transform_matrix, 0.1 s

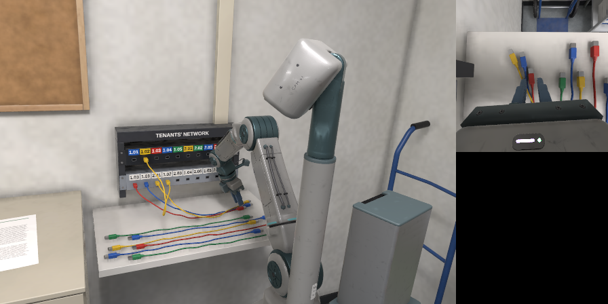R 574 -255 43, -7 -41 -91, -99 17 0, 22. Base. Camera -416 627 660, 74 -61 -30, -62 -78 5
matrix: -0.155 -0.985 -0.072 0.574 -0.896 0.171 -0.410 -0.255 0.416 0.001 -0.909 0.043; gripper: 0.022
base: 0.000 0.000 0.000

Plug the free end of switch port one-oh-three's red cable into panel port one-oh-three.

matrix: -0.146 -0.987 -0.070 0.574 -0.892 0.162 -0.422 -0.260 0.428 0.001 -0.904 0.031
